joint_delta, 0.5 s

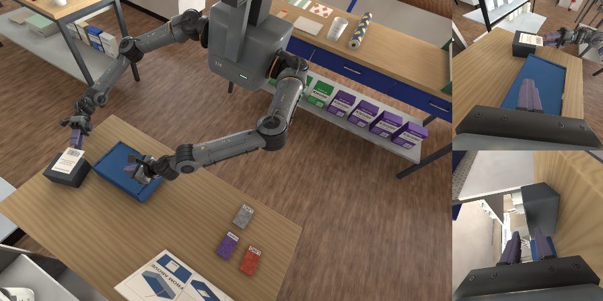R joints 47 53 -71 55 15 43 -17, 694 -397 79, 77 64 -6, -4 -4 -100, 30. L joints 91 16 -107 66 -20 23 -96, 675 -82 162, 24 -78 -58, -96 -30 0, 0. Torso joints 356. Base. Camera 853 360 944, -51 -20 -84, -53 84 12

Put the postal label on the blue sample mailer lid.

R517471495471488497493500 L500500500500500500500501
